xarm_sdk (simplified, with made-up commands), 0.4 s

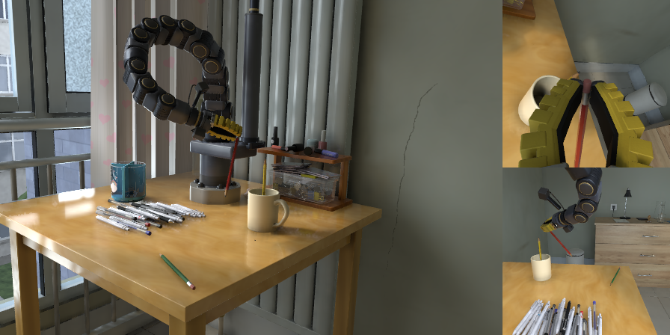R 188 234 243, -77 55 -33, 36 80 48, 5. Camera 958 904 347, -77 -61 -18, -63 78 4
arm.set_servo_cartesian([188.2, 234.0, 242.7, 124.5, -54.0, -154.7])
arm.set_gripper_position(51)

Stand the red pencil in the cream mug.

arm.set_servo_cartesian([161.9, 217.9, 271.6, 92.7, -79.8, -128.7])
